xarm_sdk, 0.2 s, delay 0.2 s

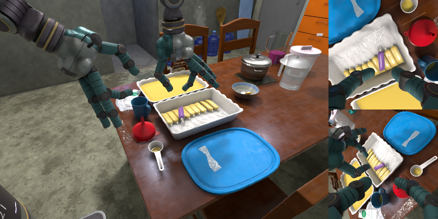R 584 208 329, 73 -3 -68, -54 -63 -55, 54, tips 0 -43 232, 37 164 207, 0 40 235, -37 164 207. L 808 260 221, 6 -3 -100, -86 51 -7, 40, tips 0 35 232, 37 -164 206, 0 -33 235, -37 -164 206. Camera 462 -353 619, 33 73 -60, 90 -43 -3
right.set_servo_cartesian([583.6, 208.2, 329.3, -141.2, -28.6, -61.6])
right.set_gripper_position(230)
right.move_thumb(0.0, -43.0, 232.1)
right.move_index(36.8, 164.3, 206.5)
right.move_middle(0.0, 39.8, 235.0)
right.move_ring(-36.8, 164.1, 206.8)
left.set_servo_cartesian([808.4, 259.8, 221.5, -175.9, 0.2, -120.8])
left.set_gripper_position(169)
left.move_thumb(0.0, 35.3, 231.7)
left.move_index(36.8, -164.4, 206.4)
left.move_middle(0.0, -33.2, 234.6)
left.move_ring(-36.8, -163.9, 206.3)

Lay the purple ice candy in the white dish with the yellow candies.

finish()
